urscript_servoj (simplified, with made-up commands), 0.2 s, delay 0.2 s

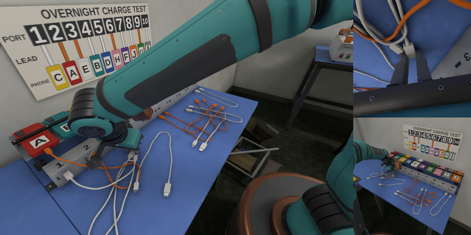R joints 3 10 110 -26 65 110, 692 -119 15, -8 -39 -92, 98 -18 -1, 15. Camera 526 227 403, 4 -80 -59, -100 -4 -2
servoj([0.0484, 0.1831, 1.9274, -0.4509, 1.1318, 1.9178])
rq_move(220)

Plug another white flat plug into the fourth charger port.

servoj([0.0477, 0.1715, 1.9158, -0.4476, 1.1501, 1.8997])
rq_move(255)
